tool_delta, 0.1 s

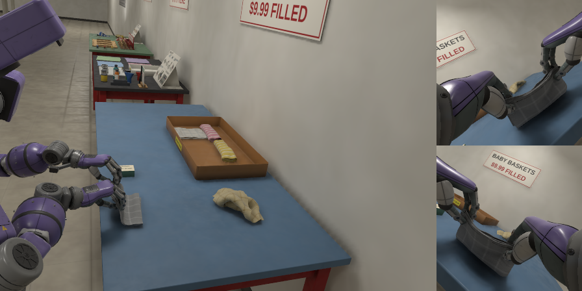R -247 617 946, 48 77 42, 64 -64 44, 2, tips 16 38 124, 21 56 126, 4 54 126, -13 49 122. L -292 616 1078, 64 76 -4, -76 64 -5, 1, tips 16 -40 123, 22 -56 125, 4 -57 125, -13 -51 122. Base. Camera 694, 5 37 93, 99 -12 0

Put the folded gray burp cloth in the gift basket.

R497519495515501502498t500509497i500494498m500497499r500499499 L496481494485501498499t501488495i499510496m500505498r500500500
